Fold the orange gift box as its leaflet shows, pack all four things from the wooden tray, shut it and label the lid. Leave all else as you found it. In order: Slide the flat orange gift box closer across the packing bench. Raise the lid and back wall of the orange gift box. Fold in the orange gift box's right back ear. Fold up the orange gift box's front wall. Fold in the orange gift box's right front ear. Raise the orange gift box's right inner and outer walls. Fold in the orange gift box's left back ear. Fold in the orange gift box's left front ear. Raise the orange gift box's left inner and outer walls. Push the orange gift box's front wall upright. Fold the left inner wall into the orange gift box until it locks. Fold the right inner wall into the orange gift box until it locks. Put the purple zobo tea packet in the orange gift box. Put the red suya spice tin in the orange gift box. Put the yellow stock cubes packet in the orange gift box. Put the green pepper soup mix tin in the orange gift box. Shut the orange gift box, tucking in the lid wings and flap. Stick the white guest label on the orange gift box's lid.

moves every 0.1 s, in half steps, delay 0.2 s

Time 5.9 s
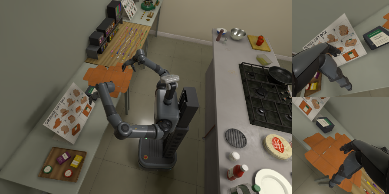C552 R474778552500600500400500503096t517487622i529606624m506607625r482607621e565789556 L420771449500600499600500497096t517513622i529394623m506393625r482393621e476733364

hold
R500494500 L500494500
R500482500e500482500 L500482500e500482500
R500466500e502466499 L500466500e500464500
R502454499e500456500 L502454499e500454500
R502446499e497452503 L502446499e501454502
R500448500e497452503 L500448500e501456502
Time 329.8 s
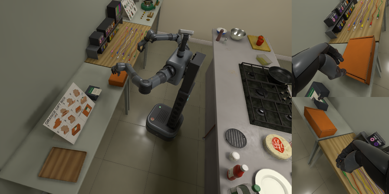C552 R501783641504600499404503474000t516541622i524552625m506552624r487552621e610752672 L444786546498600508555508417025t517474624i525433625m506433625r486433621e510722449

R408522444492462488500t501502500 L446540496533504511500
R415518443492464494500 L456536469533500514500
R422514445493468498500 L464536452531496515500
R430512452494472502500 L474532441528490518500
R442510460494476505500 L482528442525484521500
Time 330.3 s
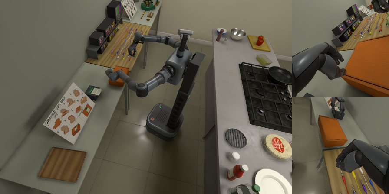C552 R478789626515599495418510443000t516541623i524552625m506552624r487552621e578757665 L428797547489592537549538421025t517474624i525433625m506433625r486433621e505734451

R453508466494482505500 L486526441522480520500e550572466
R457506468495484507500 L488524439521480522500e559590468
R446508461495478510500 L490524427520468527500e582610470
R429514447494472515500 L493524409521452534500
R428512440496474517500 L497520403518444537500
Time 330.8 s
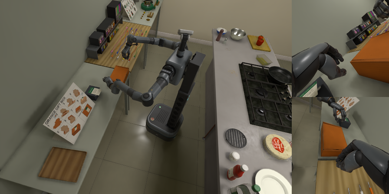C552 R463792616512599493432503427000t516541623i524552625m506552624r487552621e560757653 L423803531465577553551564442025t517474624i525433625m506433625r486433621e516751442

R445510450497480515500 L500514416514448532500
R456506464499484514500 L501510433512454529500
R464506473499488514500 L502508446509460526500
R469506479499490511500 L499508459508466522500
R475506482499492508500 L497506463508470519500
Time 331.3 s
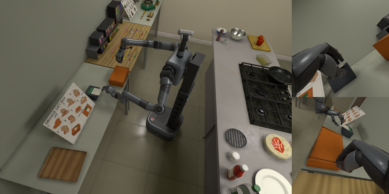C552 R447794602501600491449493414000t516541623i524552625m506552624r487552621e545755636 L420807507423553536548585477025t517474624i525433625m506433625r486433621e546786446

R480504483501494507500 L500510469507476515500e540586655
R489504491501496504500 L503508485504486507500e520544601
Le504512536
Rt501503499i500497499
L500500500
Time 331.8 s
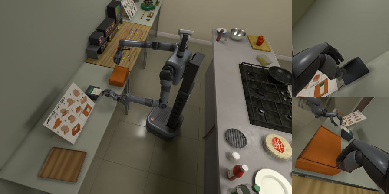C552 R441796599495599491455490411000t516541623i524552625m506552624r487552621e540752627 L420808499411541521540591491025t517474624i525433625m506433625r486433621e560810477

R500498497
L500500500
R500500500 L501500502
Ri500498499
L500500503
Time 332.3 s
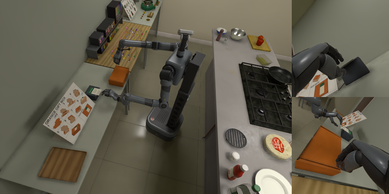C552 R441795598495599491455490412000t516541623i524552625m506552624r487552621e540752627 L419808499411541521540591491025t517474624i525433625m506433625r486433621e560810478

hold
hold
L474496504
L450496509
L442498512
